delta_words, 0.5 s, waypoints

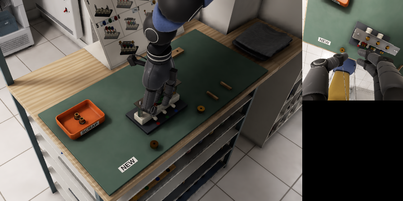R 40 637 597, 2 100 5, 46 -5 89, 25, tips 0 -24 176, 15 23 177, -15 23 177. Base. Camera 785, 3 72 69, 100 -4 0

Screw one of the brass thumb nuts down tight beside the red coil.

R left 3 down 39 near 46 ccw 53 open 3t500499500i500501500m500501500 B500500500
